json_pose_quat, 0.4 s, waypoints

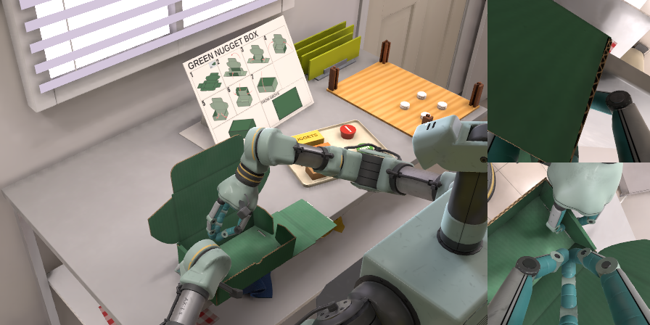R 534 76 134, 12 49 -86, 91 30 29, 0, tips 0 -7 148, 6 4 148, -7 4 147. L 536 143 21, 51 -22 -83, -65 53 -54, 7, tips 0 10 144, 13 -9 146, -8 -2 143. Base. Camera -269 710 1164, 58 -52 -63, -66 -75 0
{"right": {"position": [0.534, 0.076, 0.134], "rotation": [0.093, -0.541, -0.799, -0.245], "gripper": 0.000, "thumb": [0.000, -0.007, 0.148], "index": [0.006, 0.004, 0.148], "middle": [-0.007, 0.004, 0.147]}, "left": {"position": [0.536, 0.143, 0.021], "rotation": [0.186, -0.431, 0.855, -0.222], "gripper": 0.007, "thumb": [0.000, 0.010, 0.144], "index": [0.013, -0.009, 0.146], "middle": [-0.008, -0.002, 0.143]}, "base": [0.000, 0.000, 0.000]}

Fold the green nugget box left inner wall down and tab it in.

{"right": {"position": [0.550, 0.133, 0.102], "rotation": [0.092, -0.541, -0.799, -0.246], "thumb": [0.000, -0.002, 0.146], "index": [-0.001, -0.001, 0.144], "middle": [-0.002, 0.001, 0.144]}, "left": {"position": [0.537, 0.145, 0.020], "rotation": [0.186, -0.431, 0.855, -0.221], "gripper": 0.000, "thumb": [0.000, 0.009, 0.143], "index": [0.003, -0.001, 0.140], "middle": [-0.004, -0.002, 0.141]}}
